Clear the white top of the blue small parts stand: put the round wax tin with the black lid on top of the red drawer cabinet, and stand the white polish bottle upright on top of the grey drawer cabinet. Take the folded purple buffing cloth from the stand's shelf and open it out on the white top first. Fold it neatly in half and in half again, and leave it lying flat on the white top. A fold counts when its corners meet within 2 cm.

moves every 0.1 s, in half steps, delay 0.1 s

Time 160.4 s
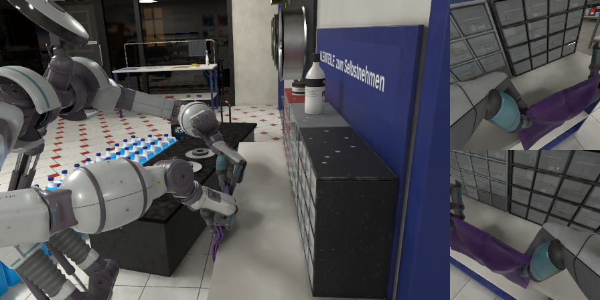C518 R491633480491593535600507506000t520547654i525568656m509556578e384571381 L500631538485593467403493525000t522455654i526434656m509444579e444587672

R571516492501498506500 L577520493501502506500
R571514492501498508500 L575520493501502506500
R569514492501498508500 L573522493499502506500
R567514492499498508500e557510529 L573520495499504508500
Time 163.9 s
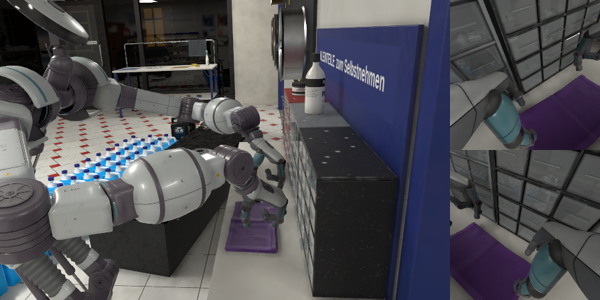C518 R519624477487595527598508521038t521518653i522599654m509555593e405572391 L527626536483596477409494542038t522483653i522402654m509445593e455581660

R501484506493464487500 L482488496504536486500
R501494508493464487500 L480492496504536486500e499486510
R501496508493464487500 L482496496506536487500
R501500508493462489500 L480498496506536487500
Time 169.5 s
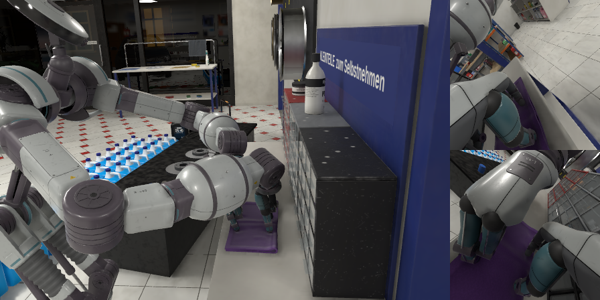C518 R527642506513599499514499599037t521518654i521598655m509555593e430585415 L502643509519598497515500599038t521482653i521402655m509445593e463587642

hold
L502508500
hold
R500508500498500502500i501500500
Rt502498499
Ri501499500 Li501499500
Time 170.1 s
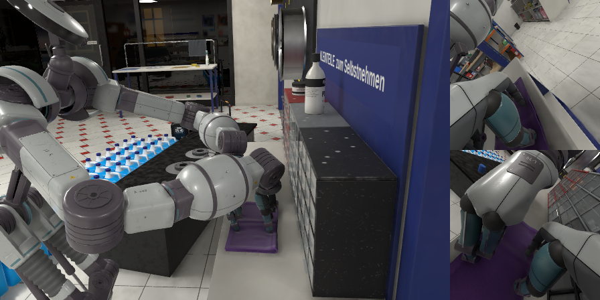C518 R527642506513599498514500599038t521518654i521598654m509555593e430585415 L502643509519598497515501599038t521482653i521402655m509445593e462587642

Li501499499
Rt501499500 L502506500502500500500
hold
R500508500498500500500i500499501 L500506500
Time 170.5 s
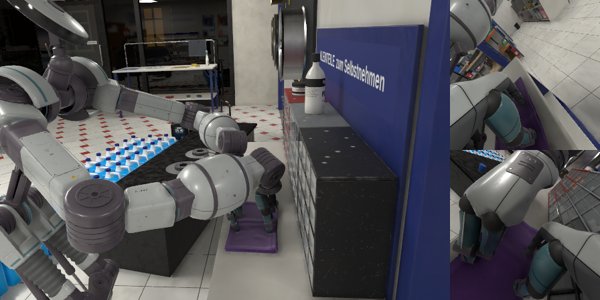C518 R527642506512599498514500599039t522517653i522598654m509555593e430585415 L502643509519598497515500599038t521482653i522401654m509445593e463587642

hold
Rt500499501 Lt501501499
Rt500500501
Rt500503501i500496500 Lt501497500i500503500
Rt499505500i500494500 L500508500t500495501i500505501
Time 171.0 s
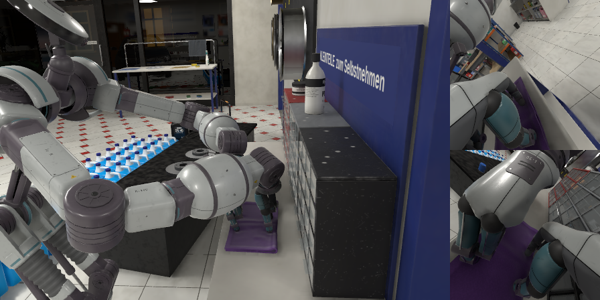C518 R527642506513599498514501599038t522517653i522598655m509555593e430585415 L502643509519598497515500599039t521482652i522401654m509445593e463587642

hold
Rt500505500i501494500 Li500505500
Rt500505500i501493500 Lt501496500i501506500
Ri501493500 Lt501495500i501506500
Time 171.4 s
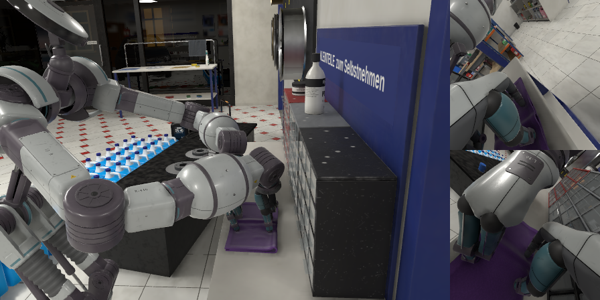C518 R527642506513599497514501599032t521521654i522593655m509555593e430585415 L502643508519598497515500599034t520479654i521404655m509445593e463587642

Rt500505500i501493500
Rt500505500i501492500 Lt501495500i501506500
Rt500505500i501492500 L502508500t501495500i501507500
Rt500506500i501492500 Lt501495500
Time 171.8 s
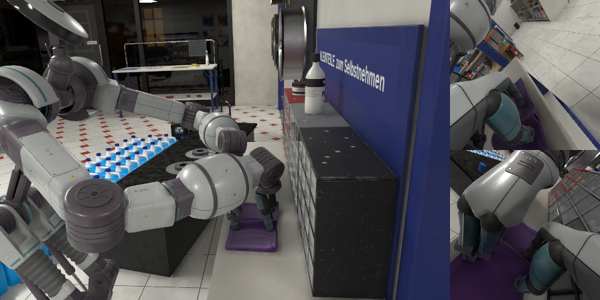C518 R527642506513599497514501599024t521525654i522586656m509555593e430585415 L502643508519598497515500599027t520475654i522409655m509445593e463587642

Rt500506499i501492499 Lt501495500i501507500
Rt500506499i501491499 L502508502t501495500i501507500
Rt500506500 Lt501494500i501507500
Ri501494500 Lt501494500i501508500
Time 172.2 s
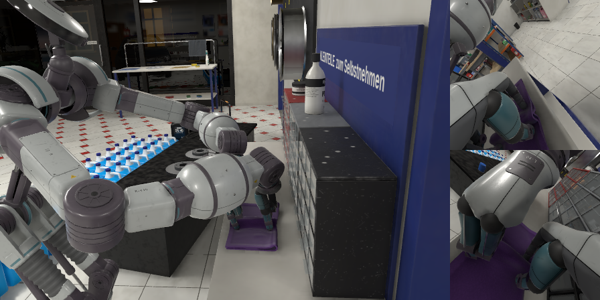C518 R527642506513599497514501599015t522530653i523578655m509555593e430585415 L502643508519598497515500599021t521471654i522413655m509445593e463587642

Rt500504500i501495500 Lt500494499i501508499
Rt500506500i501495500 Lt500494499i501509499
Rt500507500i501494500 Lt500495499i501508499
Ri500494500
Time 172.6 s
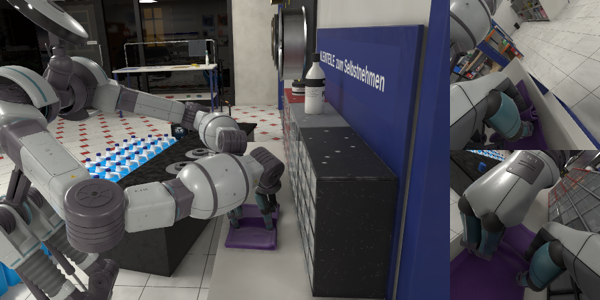C518 R527642506513599497514501599007t522536654i524573655m509555593e430585415 L502643508519598497515500599010t521464653i523421655m509445593e463587642

Rt499507500i501493500 Lt501497500i501506500
R500508498t499507499i501492499 Lt501497500i501506500
Rt499508499i501491498 Li501506500
Rt500504499i501496499 Lt500496500i501508499
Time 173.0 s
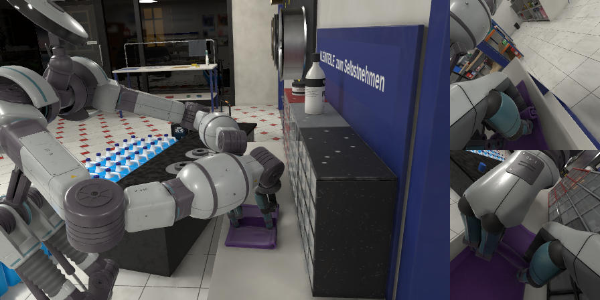C518 R527642506513599497514501599002t522539654i524569656m509555593e430585415 L502642508519598497515500599006t521462653i524425656m509445593e463587642

R500510500t500511497i502489497m500500499 Lt500496500i500503499
Rt501519494i503481493m500499496 L500508502t500496500
Rt501525491i504475490 Lt500495500
Rm500500496 Lt500495500
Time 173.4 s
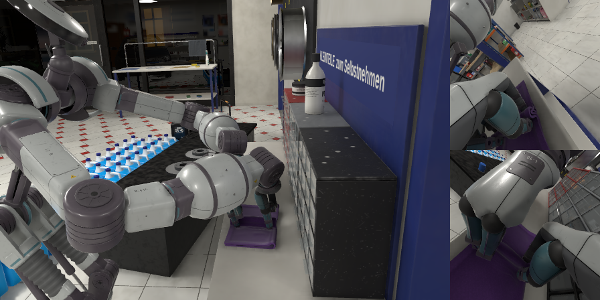C518 R527642506513599497514501599000t522541654i525567656m509554590e430585415 L502642509519598497515500599003t521459653i524427655m509445593e463587642

Rt501524492m500500496 Lt500494500
Rm500500496 Lt500494500
R500508500m500500496 Lt500493500
Rm500500496 Lt501495499i501505499
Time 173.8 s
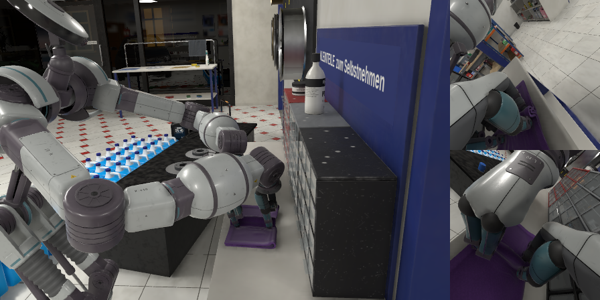C518 R527642506513599497514501599000t524542654i530566656m509554585e430585415 L502642509519598497515500599000t521456654i524426655m509445593e463587642

R500510500i499477490m500500496 Lt501487495i502514496m500500497
Rm500500496 Lt503479492i504522493m500501496
Rm500501497 Lt503477491i504524491
R500508500 Lm500500496
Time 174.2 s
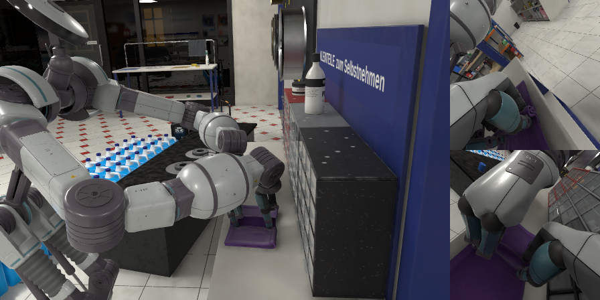C518 R527642506513599497514501599000t523542654i528566656m509554580e430585415 L502642509519598497515500599000t521454654i524428655m509446590e463587642

Rm500502499 Lm500500496
Rm500501499 Lm500500496
R500510500 Lm500500496
Lm500500496
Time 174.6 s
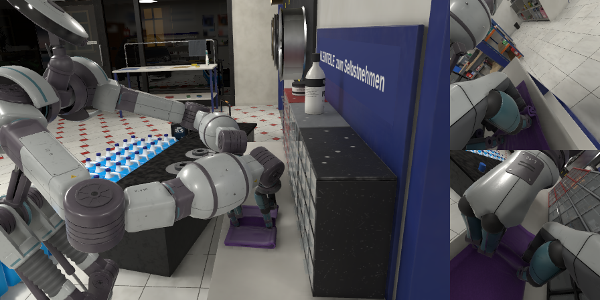C518 R527642506513599497514501599000t523542654i528566656m509556579e430585415 L502642508519598497515500599000t521454653i524429655m509446585e463587642

L502510500m500500496
Lm500500496
R502508500 Lm500499497
L502508502
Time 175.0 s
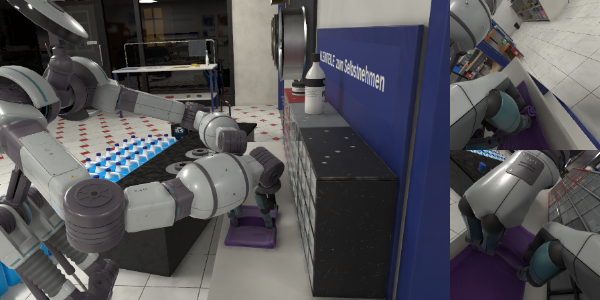C518 R527642506513599497514501599000t523542654i528566656m509556578e430585415 L502643508519598497515500599000t521454653i524429655m509446580e463587642

Lm500499499
R500510500
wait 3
R500488498 L500488500
R500466498 L500466498
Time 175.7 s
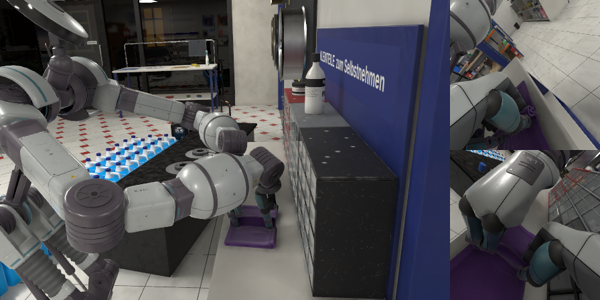C518 R527641506513599497514501599000t523542654i528566656m509556578e430585415 L502642509519598497515500599000t521454653i524429655m509445579e463587642

R500446496 L500444496
R499436494 L499436494
R497430488 L497430488
R498432480e500466484 L497430477e520464482
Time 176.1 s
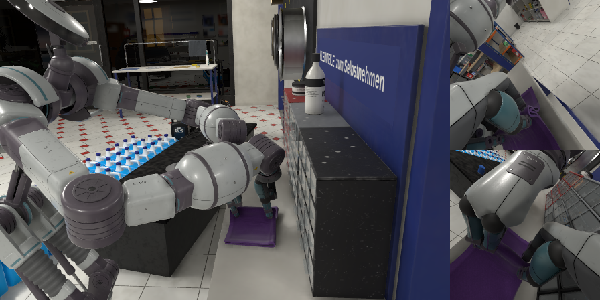C518 R527629505513599497514501599000t523542654i528566656m509556578e431580413 L502630507519598497515500599000t521454653i524429655m509445579e465582641

R500432468e494464479 L498430466e523462473
R499432456e491466477 L497432455e525464461
R496432445502498500500e485468474 L497432443500498500500e526468451
R495434439 L495432437500496500500e527466443
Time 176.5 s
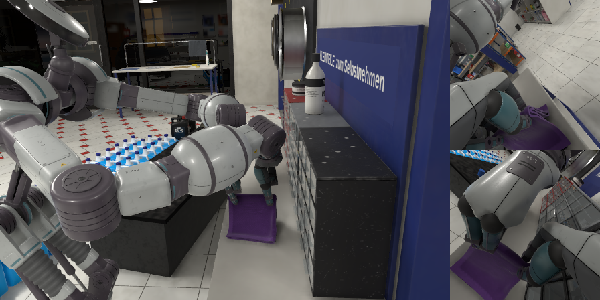C518 R527614495513599498513500599000t523542654i528566656m509556578e429573408 L501614497519598497514500599000t521454653i524429655m509445579e470574634

R495434437500496502500 L496436435e525466439
R497438439 L497438437500498500500e523466440
R498448451 L498448447e518470450
R499460462 L497462461
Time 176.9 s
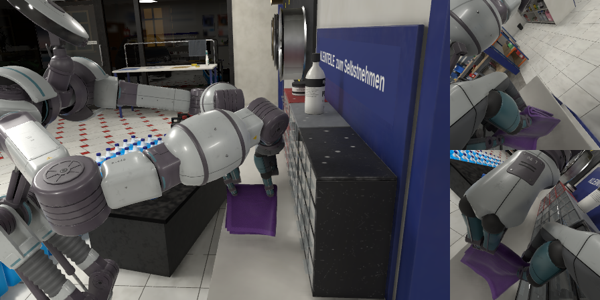C518 R526603485512599498512501599000t523542654i528566656m509556578e425567403 L501604487518598498513500599000t521454653i524429655m509445579e475568622

R498478480 L498478480
R499494492500498500500 L499494494
hold
hold
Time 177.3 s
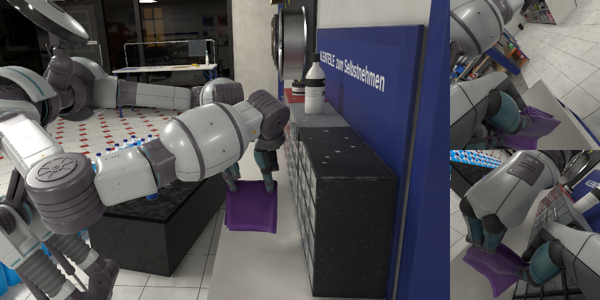C518 R526601482513599498511501599000t523542654i528566656m509556578e425566403 L500601484519598498513500599000t521454653i524429655m509445579e475566619

L500500500
hold
hold
hold
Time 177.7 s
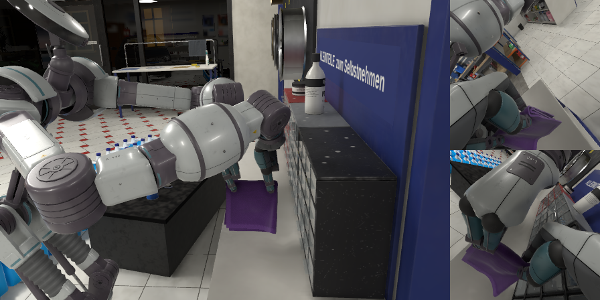C518 R526601482512599498511501599000t523542654i528566656m509556578e425566403 L500601484519598498513500599000t521454653i524429655m509445579e475566619

hold
hold
hold
hold
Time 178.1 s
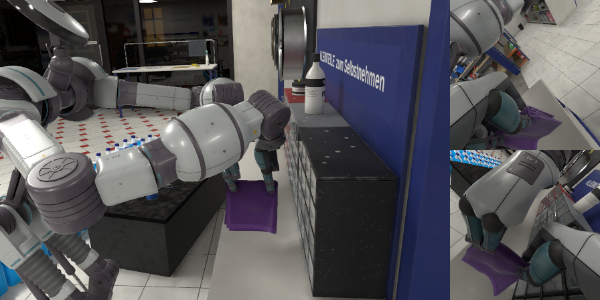C518 R526601482512599498511501599000t523542654i528566656m509556578e425566403 L500601484519598498513500599000t521454653i524429655m509445579e475566619

hold
hold
hold
hold
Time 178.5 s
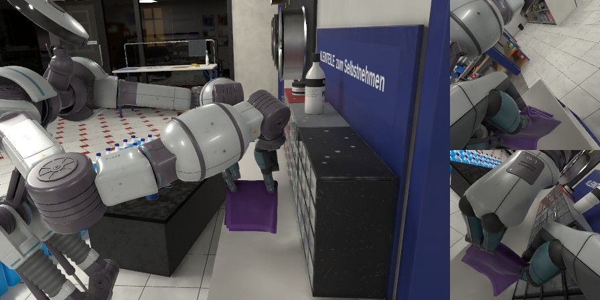C518 R526601482512599498511501599000t523542654i528566656m509556578e425566403 L500601484519598498513500599000t521454653i524429655m509445579e475566619

hold
hold
hold
hold
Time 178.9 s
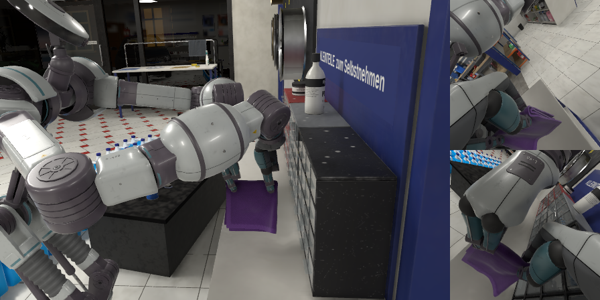C518 R526601482512599498511501599000t523542654i528566656m509556578e425566403 L500601484519598498513500599000t521454653i524429655m509445579e475566619

hold
R499500476 L499500476
R496500449498500500500 L496500447498498500500
R492500414496500500500 L492500414
R490500396496498502500e465488472 L490500396496498500500e508498412
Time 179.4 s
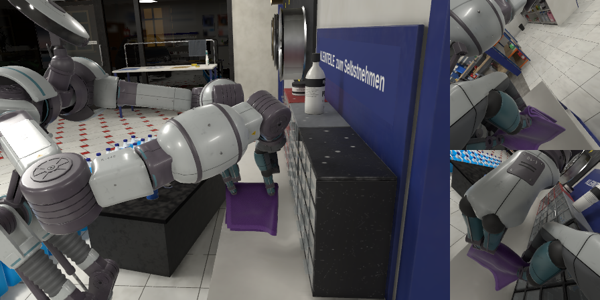C518 R525600473513599496511502599000t523542654i528566656m509556578e421566400 L500601475518598497512501599000t521454653i524429655m509445579e476566611

R489500386496498502500e463486469 L490500384e506496400
R491500386496498502500e465486474 L492500384494498499500e502496398
R491502386494498501500e467490476 L490500384494498499500e496498397
R491500386494498501500e470488478 L492498384494498499500e492496398
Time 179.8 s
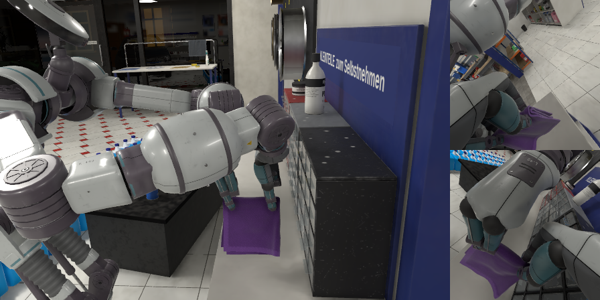C518 R523600450512599494510505599000t523542654i528566656m509556578e414563394 L498601452518598495510504599000t521454653i524429655m509445579e477565591

R489504388494498501500e474490481 L490502384494498499500e488500398
R489506388494498501500e476490483 L489504386492500499500e487484406
R491508392492498501500e480490485 L489508388490500499500e488454416
R490510394490500501500e481488488 L491510392488500499500e489430420
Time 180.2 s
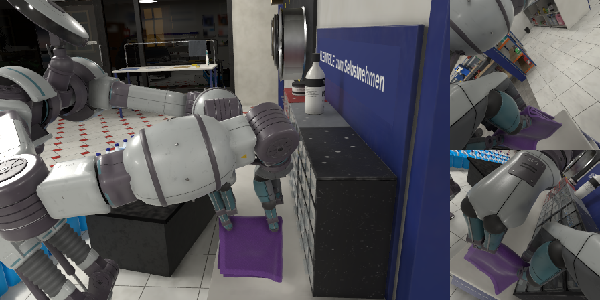C518 R521602425512599490508509599000t523542654i528566656m509556578e409561391 L496602426517598490510508599000t521454653i524429655m509445579e475561570

R488516398488500503500 L492514396488498501500e483448421
R490520400488500503500 L491518402488500501500e475488423
R492540416488500503500 L494538417488500501500e474528434
R495558437488500501500 L497558437486500498500e477546455
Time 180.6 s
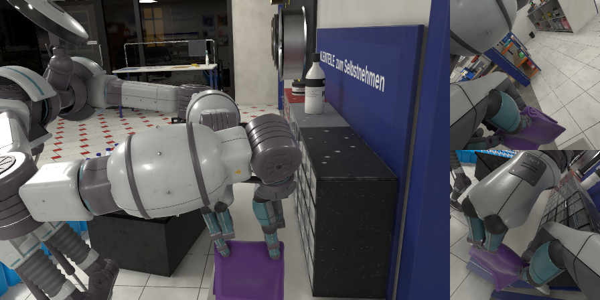C518 R519608406511598483509516598000t523542654i528566656m509556578e406560389 L494608407516597483510515598000t521453653i524428655m509445579e470557554

R497578471488500501500 L500578470488500499500e486558484
R502580498490500501500 L502582496490500499500e493558509
R501584524488500501500 L503584525490500501500e501564538
R505574543486500500500 L507574543486500500500e509564561
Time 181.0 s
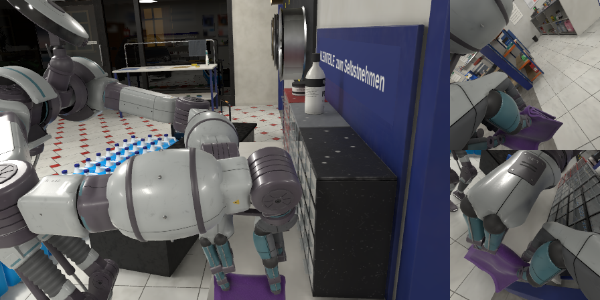C518 R519622405510597477509523597000t523542654i528566656m509556578e405565389 L494622406516596477510521597000t521453653i524428655m509445579e468568554

R507558563484500502500 L507558563482500502500e516562588
R509542580482500502500 L509544578480500502500e514566606
R510530588480500502500 L510532588480500502500e507572614
R509524590480498502500 L509526590479500504500e499570613
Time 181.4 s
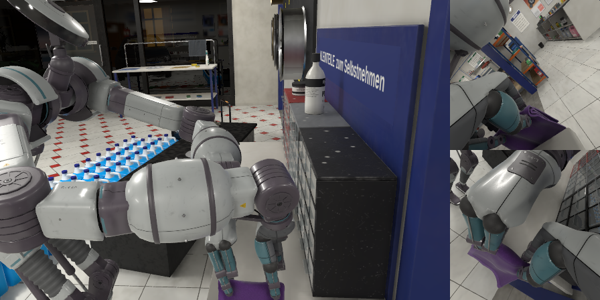C518 R521632421509592463509537593000t523541654i528566656m509556578e409568392 L495632422516592464509535593000t521453653i524428655m509445579e471581574

R508522588482498502500 L507522590481500504500e497558608
R508520588484500502500 L510520588482502502500e494548604
R508516586484500502500 L508518586484502502500e490540600
R510512588486500500500 L510512586486500502500e487534593
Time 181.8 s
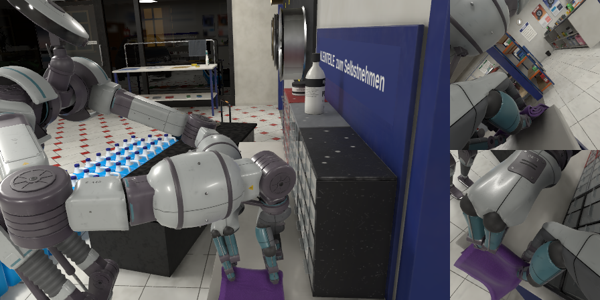C518 R522636435508588453508546588000t523541654i528566656m509556578e417569397 L497635437515587454509546589000t520453653i524428655m509445579e469592595

R510510588488500501500 L508510586488500503500e483532591
R508510586488500501500 L508510584488500503500e479532588
R508508586488500501500 L508508584488502503500
R508508584490500503500 L508508584488502503500
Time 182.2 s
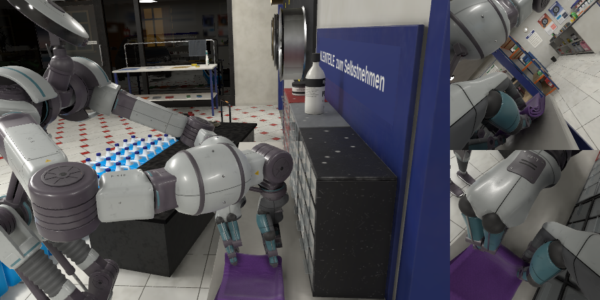C518 R524638452508583445508554584000t523541654i528565656m509556578e425571405 L499637454514583446508553584000t520452653i524428655m509445579e465598613

R508508584490500503500 L508510586488500503500
R508506582488498501500 L508508582490500501500
R507506573490498501500 L508506571490500501500e459540560
R505506559492500501500 L505506557492502501500e465532544
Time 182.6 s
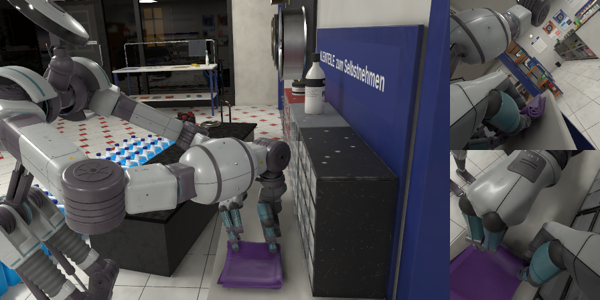C518 R526639470507579439507561579000t523541654i528565656m509556578e435573414 L500638471513578439508560579000t520452653i524428655m509445579e457607628

R504504533 L502506532e477522525
R501502512498500500500 Le491512507
L500500498
hold
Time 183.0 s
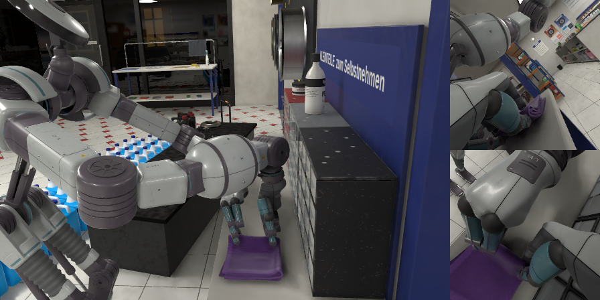C518 R526639473507578437507562578000t523541654i528565655m509556578e437573417 L501638474513578438508561579000t520452653i524428655m509445579e454610631

L500500500
R500500500
L500500500498500500500
R502500504494500501500 L500498502494500501500
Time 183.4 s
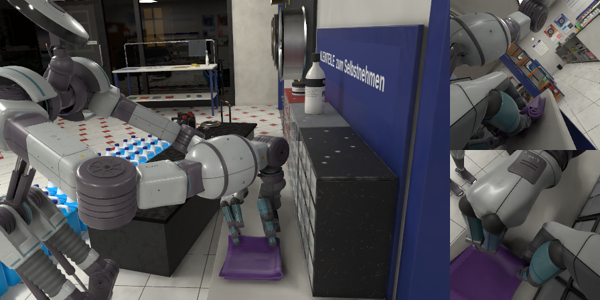C518 R526639473507578438507562578000t523541654i528565655m509556578e437573417 L501638474513577438508561578000t520452653i524428655m509445579e454610631

R501498506488500503500 L499498506488500503500
R501496510484500502500e522486521 L501498510484500502500
R501496510484500502500 L501498510482500502500
R501496510480500502500 L501496510480500502500
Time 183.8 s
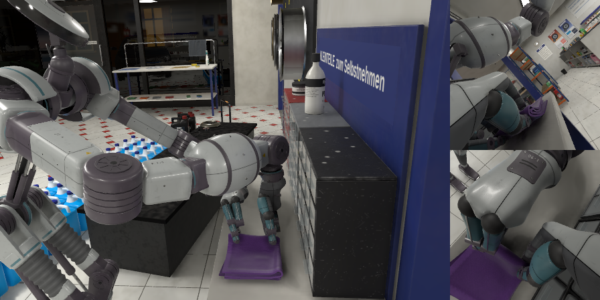C518 R526638474506572430506569572000t523541654i528565655m509556578e441571420 L501637475512571431507569572000t520452653i524427655m509445579e447619631

R501498512478500501500 L499496510478500501500
R501496512480500502500 L501496510480500502500
R503494510484500502500 L501496508484500502500
R501496508486500502500 L501496506486500502500e467532486
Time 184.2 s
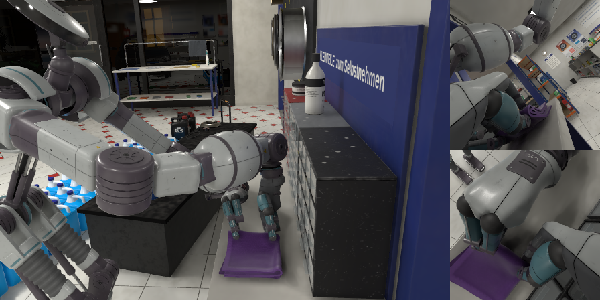C518 R526637475505561421505579561000t523541654i528565655m509556578e445570426 L501636477511561421506579562000t520452653i524427656m509445579e438630628

R499500506486500502500 L499498506486500500500
R500500504490500501500 L500500504490500501500
hold
hold
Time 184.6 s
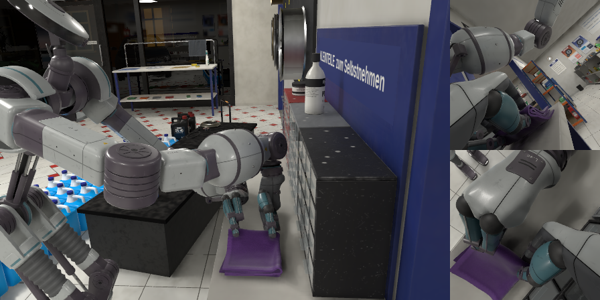C518 R526637476504556417505582556000t523541654i528565655m509556578e447569429 L501636478510556418505582557000t520452652i524427656m509445579e433635626

hold
R500500500
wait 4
R500500500506500501500t501521493i500482493m500500501 L498500500504500498500t503484494i503520492m500500501
R500500498510500499500t500505497i498500498m500499506 L498500498510500497500t502500499i501504497m500502504
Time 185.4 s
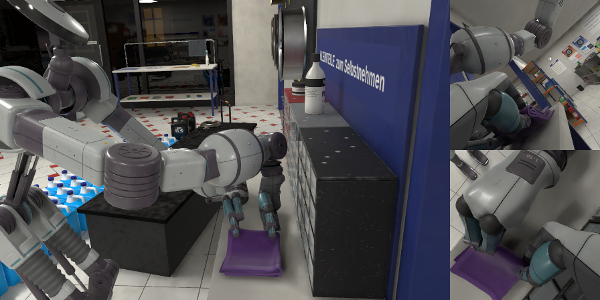C518 R526637476504557418505582557000t523541654i528565655m509556579e447569429 L501636477510557419506581558000t520452652i524427656m509445579e434634626

R500500496514500498500t499488499i495524501m500501509 L500500498514500498500t502519501i499486499m500500507
R500502496514500498500t500482499i495526500m500499512 L500500498514500500500t502525501i498480499m500501508e539456525
R500502498516498498500t500480500i495527498m500499509 L500502498516500500500t501526501i497479500
R500502500518498498500t500489500i498512498m500500503 L500502498520500498500t500513500i498489500m500500503
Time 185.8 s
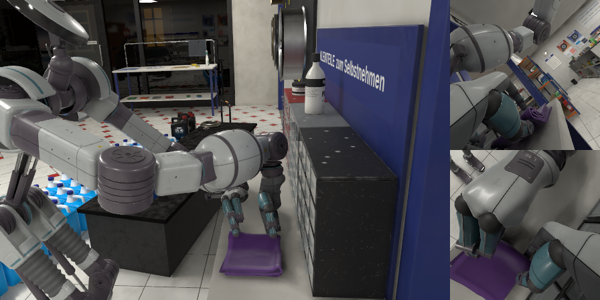C518 R526638476506566425506574567030t522523653i522593655m509554592e444571425 L501637477511566426506574567030t522477654i522407654m509446588e441626630

R500500498518500498500t500497500i500504499m500500502 L500502498518500498500t500504500i500498500m499500506
R498502496516500500500i500499500 L500500498514500498500t500499500i500501500
R498502496512500499500 L500502500514500500500
R500500498512500499500 L502500500512500499500
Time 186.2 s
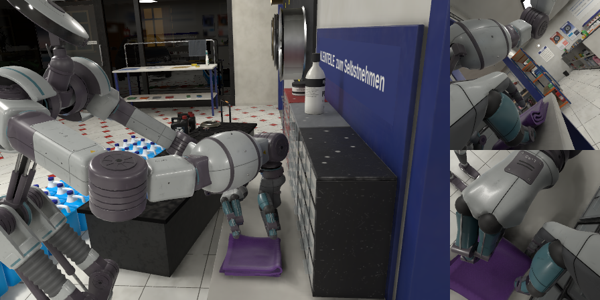C518 R526638476506573432506568573031t522522653i522594654m509555593e441572421 L501637477512573433507567574032t522478653i522406654m508446593e449616633

R502500502 L500498502508500499500
R501498506504500498500 L499498506
R500494516504500498500 L502490516504500498500
R501488524506500499500e505492505 L501490524506500499500
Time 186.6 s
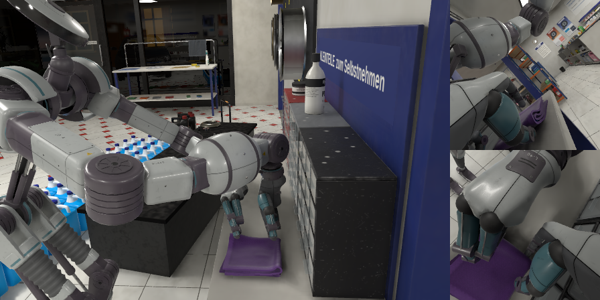C518 R526638477507576436507564576031t522522653i522594654m509555593e440573420 L501637478513576436507564577031t522478654i522406654m508446593e452611635

R502484530510500499500 L503484529510500499500
R504480531512500499500 L502482532512500499500
R502472530516500498500 L493472543516500500500e527424545
R500460532522500499500 L483460558522500499500e529402558
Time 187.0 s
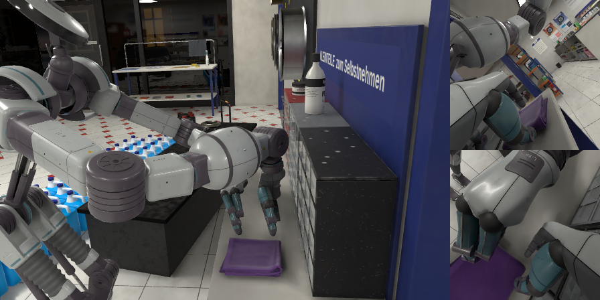C518 R527633484507582443507556582031t522522653i522594654m509555593e441572421 L500632487514582444508556583031t522478653i522406654m508446593e455601642

R498444532529500497500 L474444569529500497500e531380564
R496440530533500496500 L465440572532500498500
R498446520529500495500 L468446563530500498500
R498462514522500499500 L476462548524502499500
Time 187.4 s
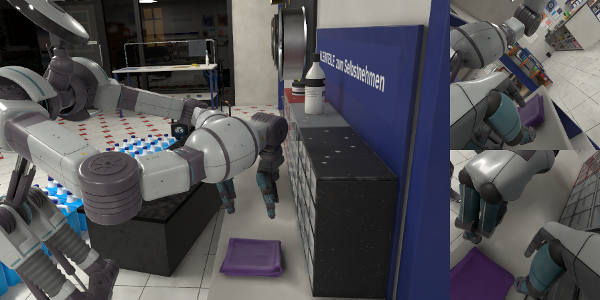C518 R527623490509591459508540591031t522523653i522594654m509555593e438571417 L495623500516590460508540591031t522478653i522406654m508446593e460579654

R499482508512500499500 L487482525
L497494510
hold
hold
